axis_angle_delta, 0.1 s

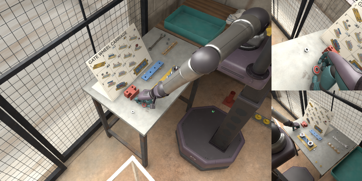R 367 395 800, -1 0 -100, 96 29 0, 25, tips 16 19 106, 16 75 107, 6 43 74, -10 40 66, -21 39 60. Base. Camera -75 898 1883, 42 -42 -81, -76 -65 -6

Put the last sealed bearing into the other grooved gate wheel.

position: 0.0 0.0 -0.4; gripper: 2.6; thumb: 0.0 -0.1 0.0; index: 0.0 0.0 0.0; middle: 0.0 0.0 0.0; ring: 0.0 0.0 0.0; little: 0.0 0.0 0.0
base: 0.0 0.0 0.0
